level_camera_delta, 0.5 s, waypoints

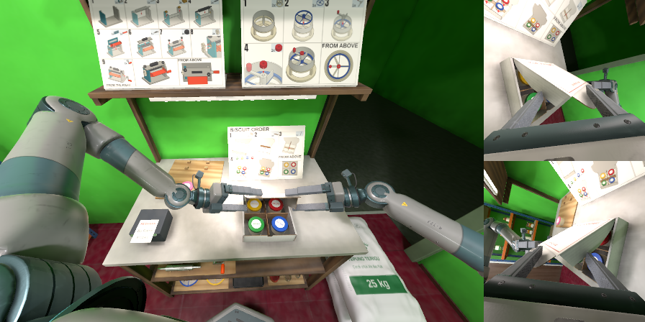R 188 513 353, -90 40 19, 42 91 7, 111. L 33 513 353, 89 41 22, 43 -90 -6, 110. Base. Camera 1519, 0 66 75, 100 0 0

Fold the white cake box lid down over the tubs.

R514531471500500500499 L486530471500500500499 B500500500
